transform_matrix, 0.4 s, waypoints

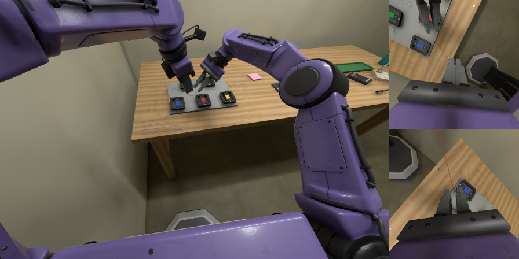R 635 -90 183, -11 63 -77, 60 66 46, 16. L 520 -36 263, 17 -24 -95, -94 -34 -8, 3. Camera 125 -9 537, 61 -8 -79, -12 -99 0
right matrix: -0.793 0.599 -0.113 0.635 0.407 0.659 0.633 -0.090 0.454 0.456 -0.766 0.183; gripper: 0.016
left matrix: 0.301 -0.938 0.172 0.520 -0.909 -0.337 -0.244 -0.036 0.287 -0.083 -0.954 0.263; gripper: 0.003

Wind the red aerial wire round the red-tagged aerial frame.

right matrix: -0.793 0.599 -0.113 0.635 0.407 0.658 0.633 -0.090 0.454 0.456 -0.766 0.183
left matrix: 0.301 -0.938 0.172 0.511 -0.909 -0.337 -0.244 -0.033 0.287 -0.083 -0.954 0.271; gripper: 0.000
